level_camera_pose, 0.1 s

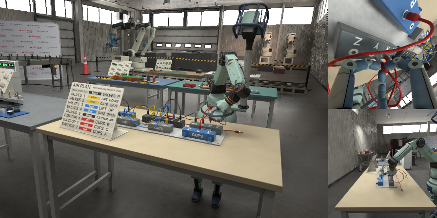R 299 413 1380, -60 75 27, -68 -66 32, 12, tips 0 -13 131, 13 6 132, -13 6 133. Base. Camera 510, 1 25 97, 100 -3 0
R575603595440575527432434532012t500500500i500500500m500500500 B500500500

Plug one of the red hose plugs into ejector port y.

R575605595441576528431435532000i491499495m510499494
